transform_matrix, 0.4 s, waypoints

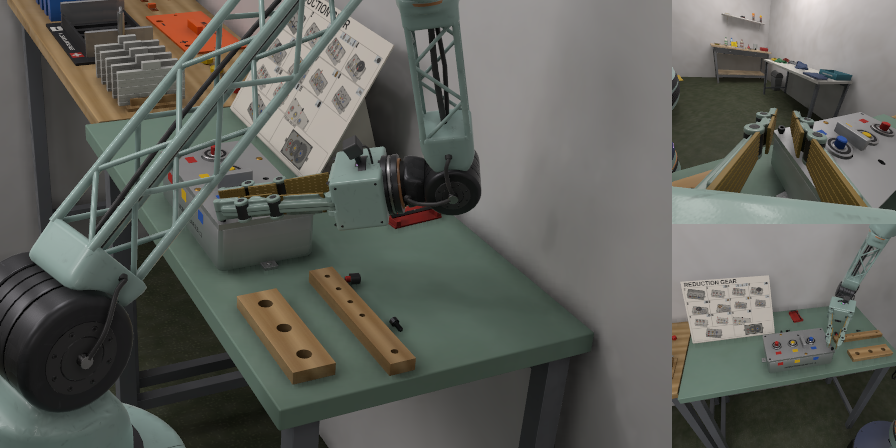R 403 -350 119, 49 84 -22, 86 -50 1, 26. Base. Camera -1006 161 869, 80 -39 -46, -41 -91 5
matrix: 0.105 0.863 0.493 0.403 0.197 -0.504 0.841 -0.350 0.975 0.009 -0.223 0.119; gripper: 0.026
base: 0.000 0.000 0.000

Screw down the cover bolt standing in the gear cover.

matrix: 0.115 0.895 0.432 0.404 0.516 -0.425 0.744 -0.349 0.849 0.137 -0.511 0.133
